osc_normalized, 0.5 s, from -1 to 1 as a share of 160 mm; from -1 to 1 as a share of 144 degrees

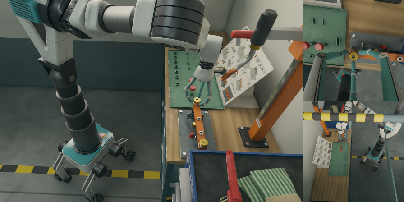R 266 -593 897, 0 0 -100, -100 -8 0, 41, tips 0 -27 200, 23 13 199, -24 13 200. Base. Camera -421 -735 1583, 60 34 -72, 51 -86 2

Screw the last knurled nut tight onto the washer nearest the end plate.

[-0.001, 0.003, 0.001, 0.001, 0.001, -0.024, 0.85, 0.000, 0.064, 0.000, -0.040, -0.021, 0.000, 0.061, -0.035, -0.001, 0.000, 0.000, 0.000]
